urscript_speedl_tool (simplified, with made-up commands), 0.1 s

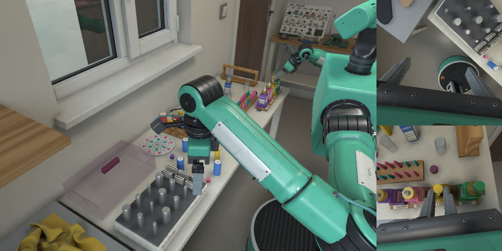R 506 653 1454, -53 81 26, 45 1 89, 16. L 21 469 487, -2 100 -1, 3 1 100, 110. Base. Camera 783, 0 56 83, 100 0 0

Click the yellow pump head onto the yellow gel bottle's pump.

right: speedl(in_tool([0.030, 0.002, -0.041, 0.00, 0.00, 0.00]), a=5)
right: rq_move(255)
left: speedl(in_tool([0.000, 0.004, -0.001, 0.00, 0.00, 0.00]), a=5)
left: rq_move(0)
set_base([0.000, 0.000, 0.00])
